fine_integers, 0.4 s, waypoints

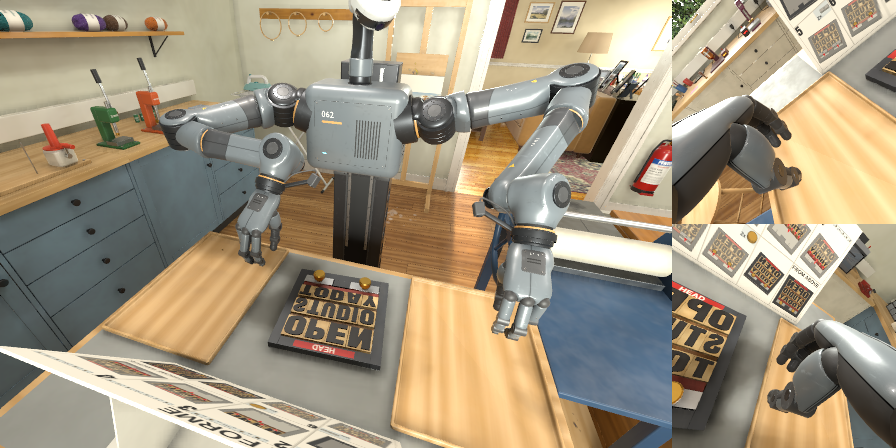R 484 -95 113, -3 1 -100, 98 -20 -4, 36, tips 16 21 123, 26 73 124, 6 73 125, -13 40 66. L 514 387 113, 0 0 -100, -100 1 0, 39, tips 16 -18 124, 26 -74 125, 6 -74 125, -13 -40 66. Base. Camera 945 201 538, -80 -23 -55, -29 96 2
48359,-9532,11276,-24154,-19655,356,3579,1630,2072,12318,2590,7283,12433,560,7320,12464,-1313,4044,6632,51354,38739,11314,-22041,22354,15,3937,1640,-1846,12366,2600,-7417,12502,560,-7450,12462,-1308,-3991,6646,0,0,0

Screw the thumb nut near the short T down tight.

50281,-19394,11300,-22836,-21468,78,3595,1632,2014,12343,2590,7362,12431,560,7314,12468,-1325,4055,6608,51338,38765,11329,-22038,22343,29,3910,1652,-1857,12366,2569,-7388,12498,560,-7429,12457,-1329,-3987,6607,-3,0,-1
